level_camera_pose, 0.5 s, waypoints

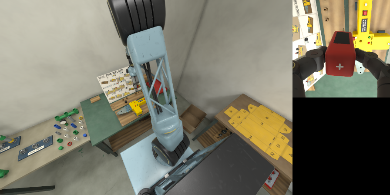R -102 608 690, -2 100 7, 45 7 -89, 35, tips 0 -31 175, 30 95 176, 0 28 177, -30 94 177. Base. Camera 875, 0 77 63, 100 0 0
R474652422498600507545507411035t500500500i500500500m500500500r500500500 B500500500

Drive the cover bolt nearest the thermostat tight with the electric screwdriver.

R471654407498600506545506411021t500528489m500459481
